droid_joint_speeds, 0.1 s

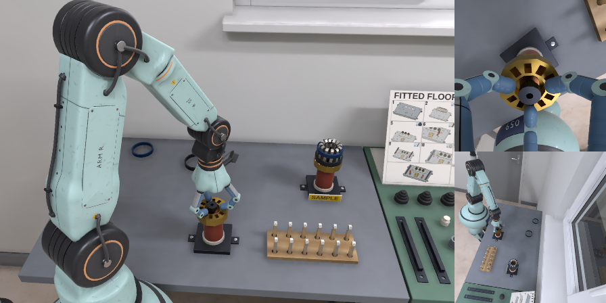R joints 38 10 135 5 32 113, 259 -206 992, 0 0 -100, -91 -41 0, 40, tips 0 -28 132, 24 14 132, -24 14 133. Torso joints 314. Base. Camera -472 -295 1755, 78 5 -62, 6 -100 -1

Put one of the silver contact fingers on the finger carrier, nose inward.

[0.01, -0.16, -0.06, -0.03, 0.22, 0.02, 0.72, 0.000, 0.000, 0.000, 0.000, 0.000, 0.000, 0.000, 0.000, 0.000, 0.000, 0.000, 0.000, 0.00]
